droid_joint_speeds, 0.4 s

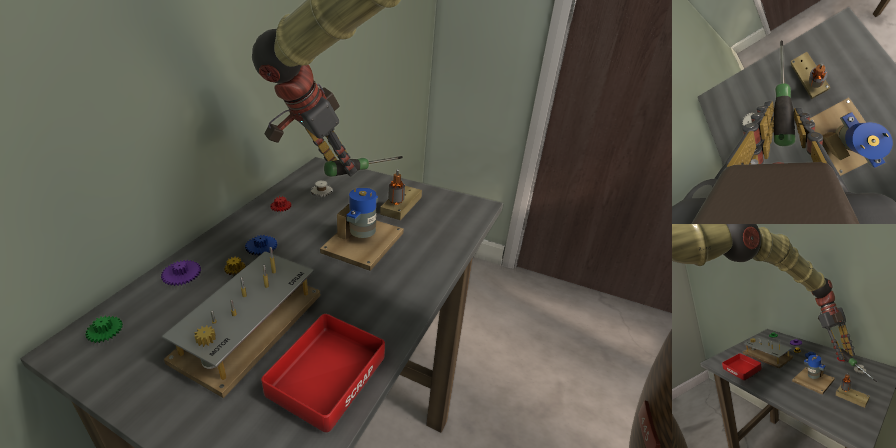R joints 23 57 19 46 -34 66 126, 695 -433 119, -25 -45 -86, -75 65 -12, 33. Torso joints 260. Camera 440 419 550, 26 -80 -55, -96 -29 -3

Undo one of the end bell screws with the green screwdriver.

[0.11, -0.45, 0.00, 0.26, 0.42, -0.12, -0.47, 1.00, 0.000]
